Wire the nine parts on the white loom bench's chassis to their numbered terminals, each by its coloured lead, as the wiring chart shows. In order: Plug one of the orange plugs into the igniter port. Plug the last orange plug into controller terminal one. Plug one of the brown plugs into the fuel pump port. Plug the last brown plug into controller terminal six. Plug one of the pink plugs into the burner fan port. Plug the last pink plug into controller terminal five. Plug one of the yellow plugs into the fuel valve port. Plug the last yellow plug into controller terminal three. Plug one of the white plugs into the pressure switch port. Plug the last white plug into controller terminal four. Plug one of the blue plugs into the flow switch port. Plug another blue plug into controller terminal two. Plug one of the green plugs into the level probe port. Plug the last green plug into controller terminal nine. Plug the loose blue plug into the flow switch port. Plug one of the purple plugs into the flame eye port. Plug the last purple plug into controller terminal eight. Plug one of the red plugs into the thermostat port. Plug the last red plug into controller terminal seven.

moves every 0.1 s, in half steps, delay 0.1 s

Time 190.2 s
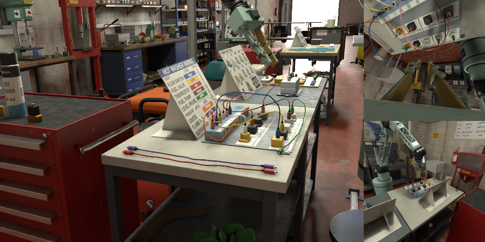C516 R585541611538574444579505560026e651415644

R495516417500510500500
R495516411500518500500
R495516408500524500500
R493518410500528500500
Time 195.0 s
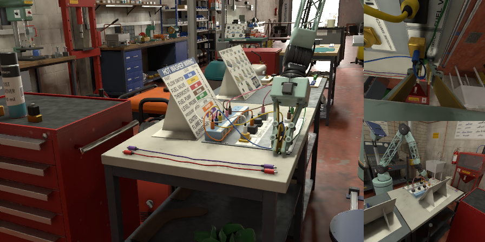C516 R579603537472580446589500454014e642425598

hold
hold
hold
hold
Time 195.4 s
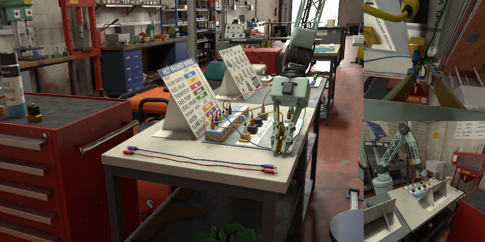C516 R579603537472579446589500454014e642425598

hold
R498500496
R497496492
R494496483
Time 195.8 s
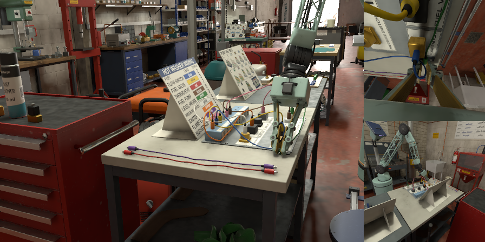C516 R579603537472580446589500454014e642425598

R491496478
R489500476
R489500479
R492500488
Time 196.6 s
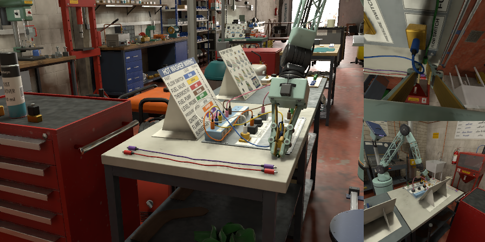C516 R576602531472580447589500454020e642426595

hold
hold
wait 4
R503492508
R508486515
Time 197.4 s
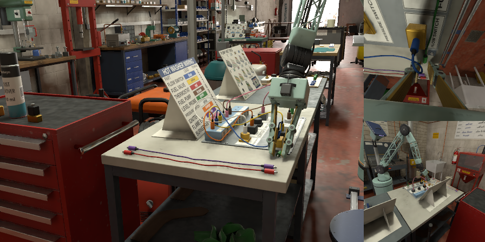C516 R576602531472580447589500454026e643426595

R512478525500498500500
R514480529500496500500
R513494528
R509512517
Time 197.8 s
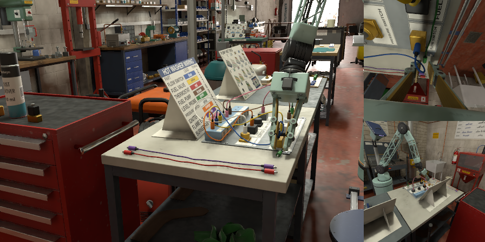C516 R579598537473580446589500455026e645423600

R503524506
R500522500
R500516497
R500508497
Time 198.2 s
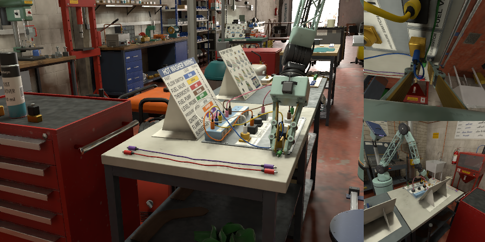C516 R579603538473580446589500455026e642425599

hold
hold
R500504500500500500490
R500504500500500500490
R500504500500500500490
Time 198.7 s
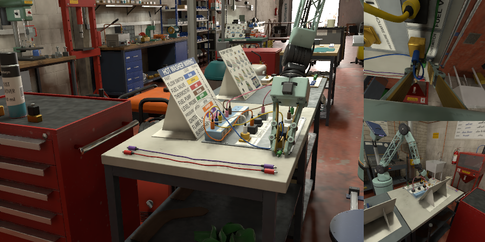C516 R579603538473580446589500455022e642425599

R500504500501500501482
hold
R500502500
hold
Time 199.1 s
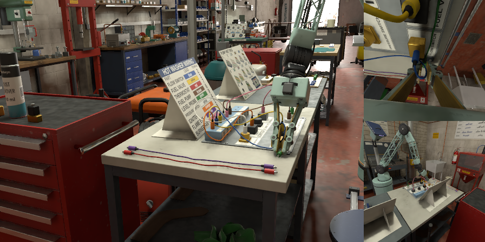C516 R579603537473580446590500455014e642425599

hold
R515484498
R534464496501500499500
R549440496
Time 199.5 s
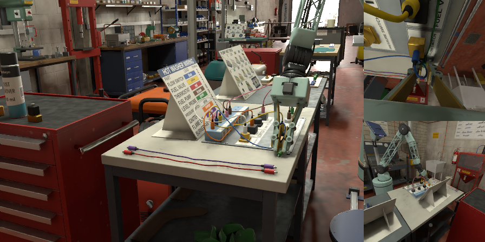C516 R581601537473580446590500456014e646422599

R552430496503498500500
R554422500508496500500
R547418505514494499500
R537426507515494498500
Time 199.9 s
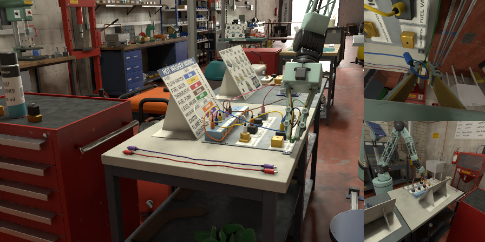C516 R592586537473581448590502457014e666410604

R519446509513494498500
R515458508511494497500
R510462509511494500500
R507462510511494500500
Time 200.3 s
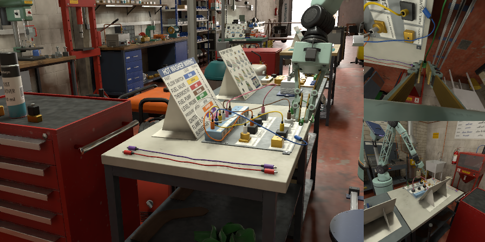C516 R596575539476585454592505460014e677405607

R506462511511494500500
R508464512514494499500
R506462511514494499500
R503458514514494499500
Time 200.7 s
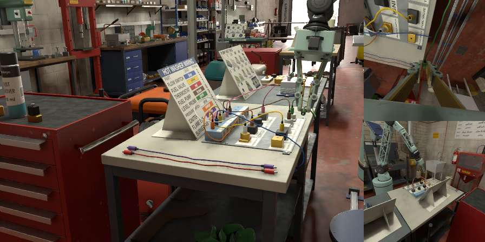C516 R598566541477589461594509466014e687401611

R504454520516494501500
R501446528518492501500
R499442537524490500500
R494438551528488499500
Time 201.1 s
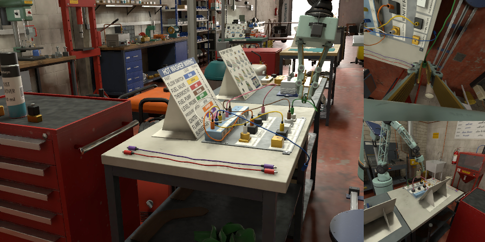C516 R599555546479593470595513472014e696399614

R486440571533488500500
R477446593535486500500
R471458603537486501500
R467470608540486501500
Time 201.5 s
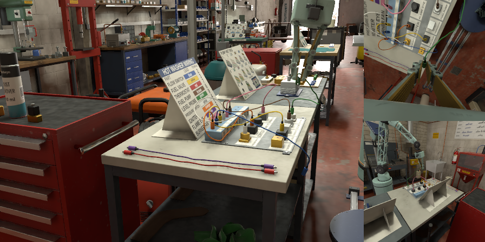C516 R596543562481597488597518486014e701397618

R465480609541486500500
R462488609540486501500
R462496609541486502500
R461502608541486502500
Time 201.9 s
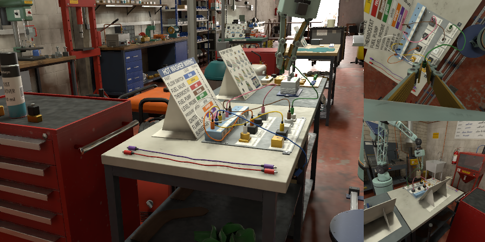C516 R589539582481598507598519499014e699398619

R461506608541486502500
R461510608541484502500
R462512606541484502500
R461516605541484502500
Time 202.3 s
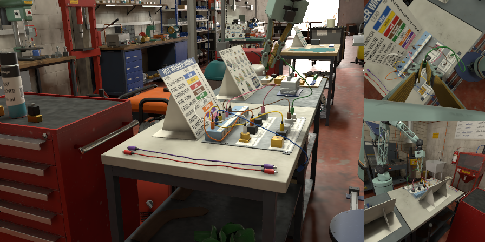C516 R580540608478592532597518517014e691400618

R462522604538486503500
R463528599538486503500
R467536595537484504500
R468544588536484503500
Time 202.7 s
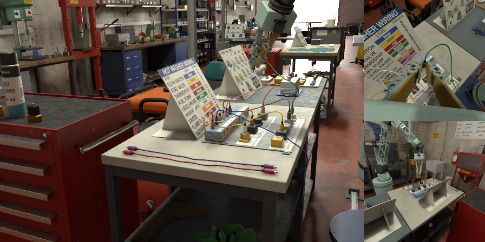C516 R572545630473582551594512531014e681403617

R472552580534486501500
R475560569531486501500
R481566556527488503500
R488570543523490502500
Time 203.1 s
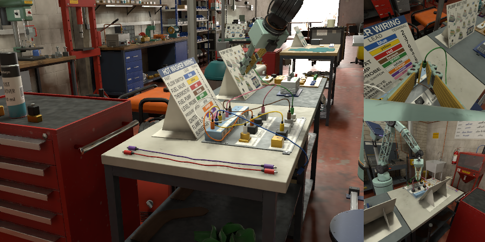C516 R565555646467569564591505542014e666409614

R493570529516494501500
R496568516511496500500
R500566508507496498500
R501562501
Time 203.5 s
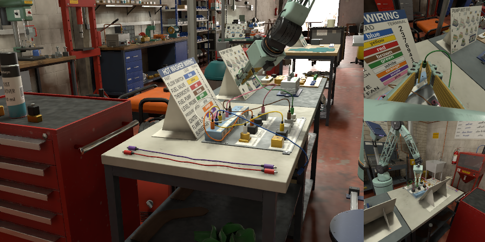C516 R563569652463561570589501546014e651417610

R501558501
R503554500
R501546501
R500534500
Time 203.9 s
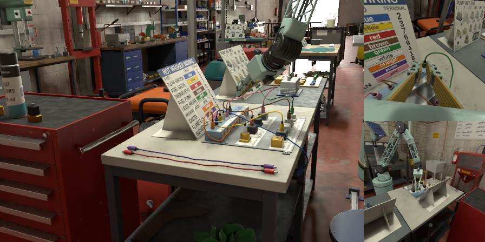C516 R563580652463560570588500547014e644422607

R501520501500500500500
R501510501
R501502499
hold
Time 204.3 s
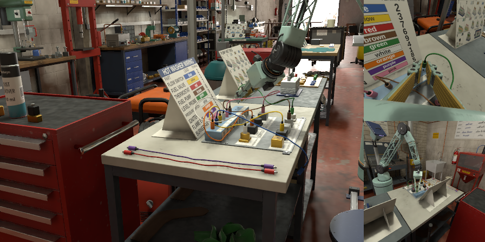C516 R563585652462560570588500547014e639425606

R500500500
hold
hold
hold
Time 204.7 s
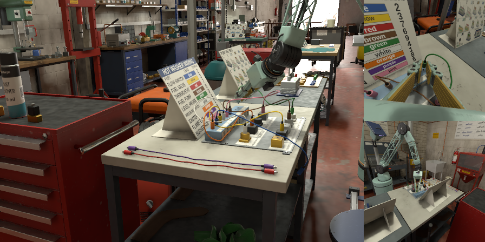C516 R563585652463560570588500547014e639425606

hold
hold
hold
R501506499
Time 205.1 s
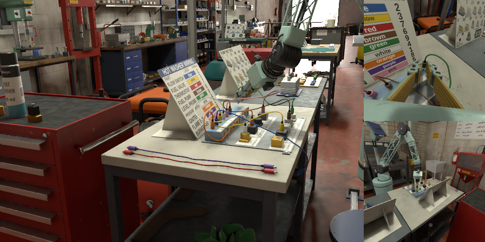C516 R563585652462560570588500547014e639425606

R501514499499500501500
R500516500
R500514500
R500512500
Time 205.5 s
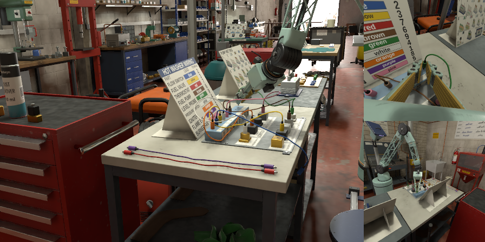C516 R564588652462560570588501547014e637427605

R500514500
R500514500
R500516500
R500518500
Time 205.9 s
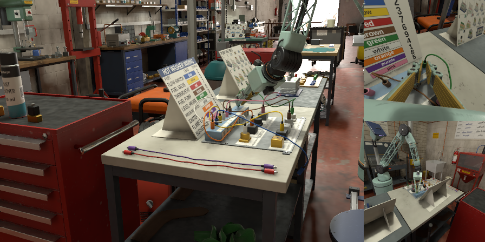C516 R564590652462560570588501547014e636428605

R500520500
R499518501
hold
hold
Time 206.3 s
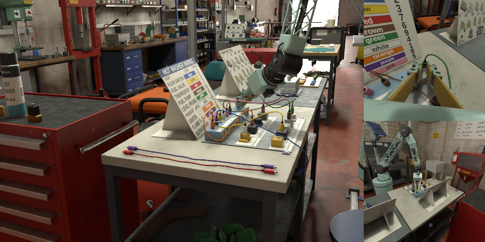C516 R564591652462559571588501547014e634430604

R500504500
R500500500
R500498500
hold
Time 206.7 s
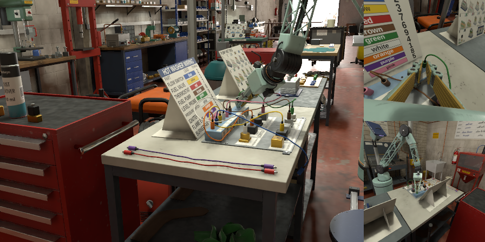C516 R563591652462561570588501547014e635429605

hold
hold
hold
R501500499500500500512
